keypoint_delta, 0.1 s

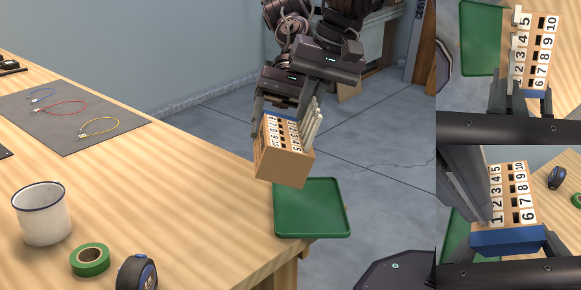R 86 399 789, -23 62 -75, -95 -31 4, 79. L 128 350 779, -32 95 4, -95 -32 3, 4. Camera 526, -3 46 89, 100 6 0

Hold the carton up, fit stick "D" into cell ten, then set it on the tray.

R500500500492496500510502500 L507479499505502500496499500
